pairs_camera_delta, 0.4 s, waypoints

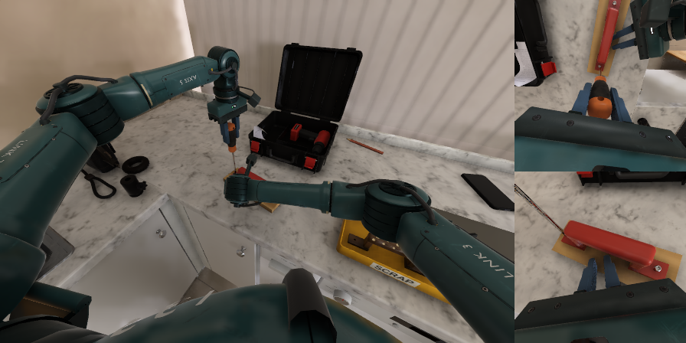R -34 58 649, 5 8 100, 100 7 -5, 15. L -83 -111 592, -1 73 69, -63 53 -56, 32. Base. Head 11 43. Camera 517, 0 -73 -68

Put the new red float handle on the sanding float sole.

R: position x=+0 y=+5 z=+3 rotation rx=-0.5 ry=-0.4 rz=+0.2 grip=-1 | L: position x=+1 y=+0 z=+0 rotation rx=-0.5 ry=-40.8 rz=-38.0 grip=-32 | base forward=+0 left=+0 turn_left=+0.0 | head pan=-0.7 tilt=+0.0
